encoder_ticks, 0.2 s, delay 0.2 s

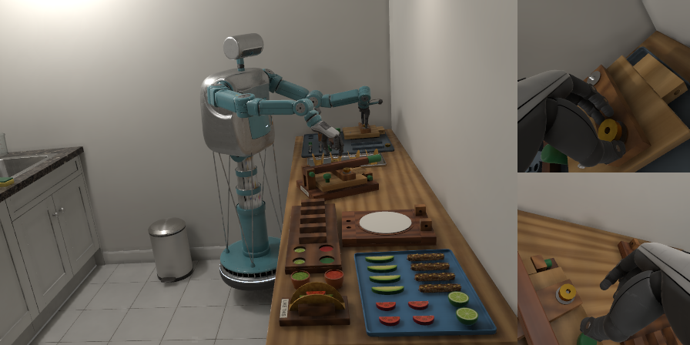R joints 89 35 -82 41 -102 52 -155, 703 -375 186, 4 16 -99, 97 -25 -1, 28, tips 14 17 124, 15 77 125, 6 43 74. L joints 61 14 2 41 -31 -107 97, 546 476 89, 0 0 -100, 47 -88 0, 34, tips 15 -22 124, 24 -71 125, 6 -71 125. Torso joints 367. Base. Camera 1432 -2074 734, -52 80 -31, 85 51 -11
3060,2451,1110,2515,886,2638,287,28,14,17,124,15,77,125,6,43,74,2745,2210,2072,2520,1695,835,3154,34,15,-22,124,24,-71,125,6,-71,125,367,0,0,2048

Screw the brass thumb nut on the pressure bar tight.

3060,2451,1111,2515,886,2638,287,28,15,17,124,15,78,125,6,43,74,2781,2206,2078,2453,1688,836,3205,34,15,-22,124,24,-71,125,6,-71,125,367,0,0,2048
